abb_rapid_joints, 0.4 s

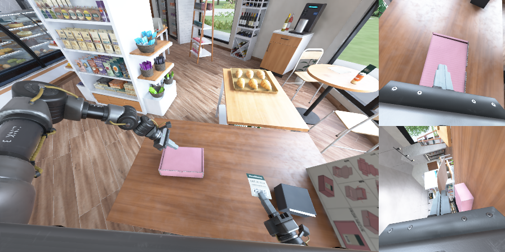R joints -39 53 -46 129 48 13 -73, 285 -279 166, 95 32 -6, -6 -1 -100, 0. L joints 91 33 -126 101 -18 10 -112, 507 102 155, 0 -64 -77, -100 0 0, 0. Torso joints 839. Base. Camera 129 5 734, 68 4 -73, 6 -100 0
T_ROB_R: MoveAbsJ [-38.8,52.9,-45.6,129.0,47.8,12.7,-72.8], vmax, fine, tool0;
T_ROB_R: g_MoveTo 0.3;
T_ROB_L: MoveAbsJ [91.0,33.4,-125.9,101.5,-18.4,10.4,-112.5], vmax, fine, tool0;
T_ROB_L: g_MoveTo 0.0;
Set_torso [838.9];
Set_base [0.0,0.0,0.0];

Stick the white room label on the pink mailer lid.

T_ROB_R: MoveAbsJ [-26.8,39.1,-49.7,130.2,38.9,-0.1,-84.1], vmax, fine, tool0;
T_ROB_R: g_MoveTo 0.2;
T_ROB_L: MoveAbsJ [91.0,33.4,-125.9,101.5,-18.3,10.5,-112.5], vmax, fine, tool0;
